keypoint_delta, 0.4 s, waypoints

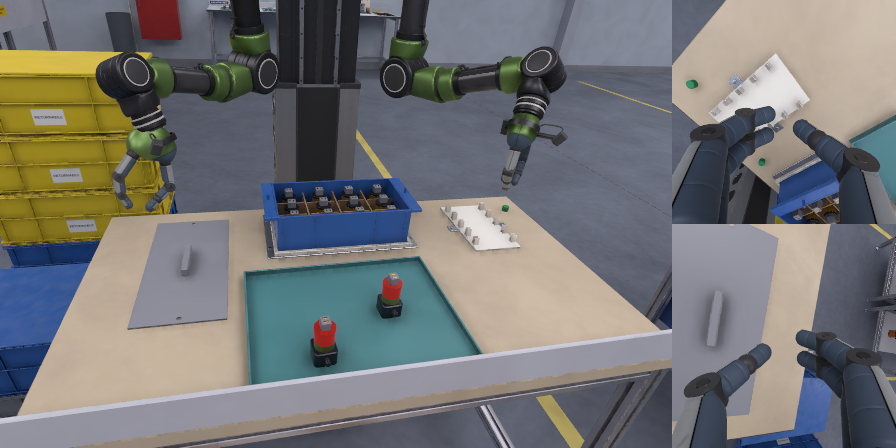R -367 414 736, -21 88 -43, -81 -40 -42, 24, tips 0 -21 146, 12 20 147, -12 20 147. L 408 386 861, 2 100 3, -53 4 -85, 17, tips 0 18 145, 12 -17 147, -12 -17 146. Base. Camera 561, 3 52 86, 100 -5 0

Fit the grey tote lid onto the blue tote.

R514521504488502509523489471t500500500i500500500m500500500 L588484558500500487490502502t500499500i500500500m500500500 B500500500
